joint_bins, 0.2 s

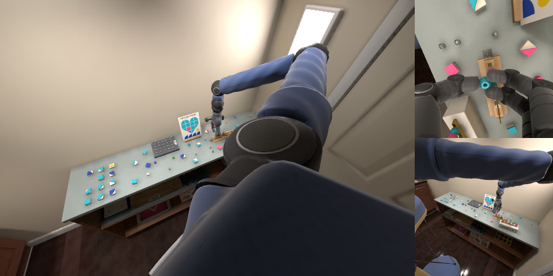R joints 68 94 -97 105 -62 -6 147, 431 -752 100, -1 0 -100, 67 -74 0, 8, tips 0 -17 159, 15 13 160, -15 13 160. Torso joints 914. Base. Head -58 48. Camera 94 -79 878, 35 -57 -75, -85 -52 0

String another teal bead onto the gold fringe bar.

125 137 129 117 132 138 137 7 128 128 128 128 128 128 128 128 128 128 128 128 128 128 128
